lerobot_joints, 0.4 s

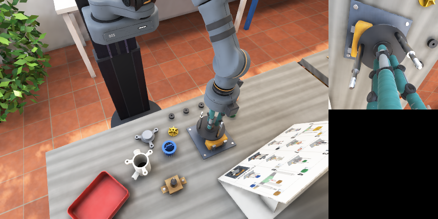R joints -41 26 56 86 -12 44 34, 590 212 932, 0 -1 -100, -50 -86 1, 20. Torso joints 885. Base. Camera 894 -88 1581, -55 20 -81, 39 92 -4
{"j1.pos": -41.2, "j2.pos": 26.2, "j3.pos": 56.5, "j4.pos": 86.2, "j5.pos": -11.8, "j6.pos": 43.7, "j7.pos": 34.2, "grip.pos": 16, "t1.pos": 884.8, "forward.pos": 0.0, "left.pos": 0.0, "turn_left.pos": 0.0}

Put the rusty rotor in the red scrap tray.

{"j1.pos": -41.2, "j2.pos": 26.3, "j3.pos": 56.6, "j4.pos": 86.3, "j5.pos": -11.7, "j6.pos": 43.2, "j7.pos": 33.7, "grip.pos": 0, "t1.pos": 884.7, "forward.pos": 0.0, "left.pos": -0.1, "turn_left.pos": 0.0}
